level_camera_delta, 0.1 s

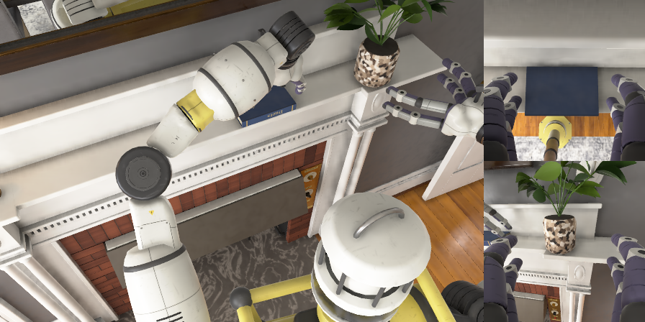R 529 896 983, -53 9 85, 85 0 53, 202, tips 29 -117 235, 29 117 235, -29 117 235, -29 -117 235. L 47 917 986, -17 90 39, 92 0 40, 202, tips 29 117 235, 29 -117 235, -29 -117 235, -29 117 235. Camera 2287, -2 79 61, 100 2 0

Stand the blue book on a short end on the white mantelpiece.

R499500500t500500500i500500500m500500500r500500500 L500516492t500500500i500500500r500500500
